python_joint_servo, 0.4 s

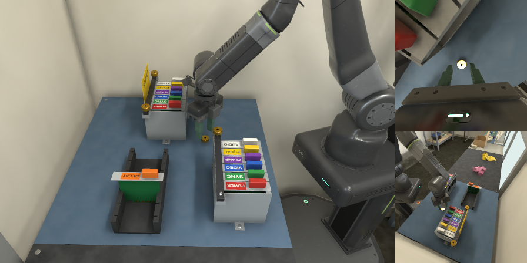R joints 19 40 98 0 42 43, 458 -206 44, 0 0 -100, -88 -48 0, 42. Torso joints 427. Camera 713 471 650, -25 -72 -64, -95 32 1
arm.servo_j([0.331, 0.695, 1.714, 0.000, 0.727, 0.744])
arm.gripper.move(0.042)
torso.move(0.427)

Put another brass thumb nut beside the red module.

arm.servo_j([0.334, 0.735, 1.717, 0.003, 0.694, 0.748])
